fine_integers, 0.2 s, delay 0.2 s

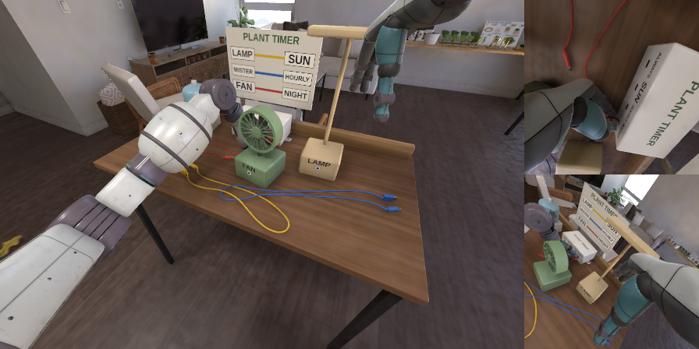R 671 -171 304, 0 0 -100, 100 0 0, 119, tips 21 -14 152, 30 130 154, 6 130 155. L 933 31 52, 46 -82 -33, 22 -26 94, 0, tips 25 -56 149, 28 -81 157, 9 -54 93. Base. Camera 257 7 453, 75 5 -66, 7 -100 0
67124,-17098,30412,22216,22205,-6,11900,2126,-1354,15192,2996,12955,15362,572,13023,15453,93291,3100,5234,18394,5464,3011,0,2477,-5622,14928,2813,-8106,15742,860,-5427,9275,0,0,0

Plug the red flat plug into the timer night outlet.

67199,-17188,30361,22217,22211,-2,11900,2125,-1353,15192,2996,12954,15362,572,13023,15453,93714,2724,5244,18358,5414,3013,0,2888,-6757,14465,2813,-6326,15257,858,-5429,9334,7,-6,-4
